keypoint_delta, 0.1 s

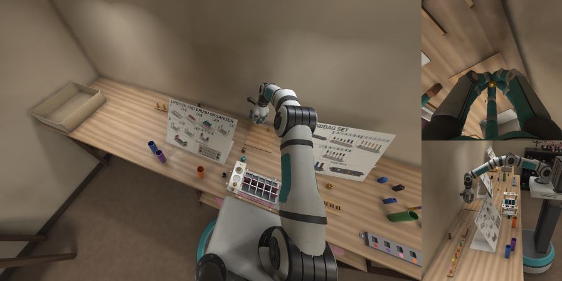R 304 784 678, 0 100 1, 97 0 -24, 13, tips 0 -13 148, 14 -5 146, 9 13 147, -9 13 147, -13 -4 146. Base. Camera 1676, 0 83 55, 100 0 0

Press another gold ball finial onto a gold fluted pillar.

R498466464513499496487499503t500508496i493503496m493490494r506491495l509503495 B500500500
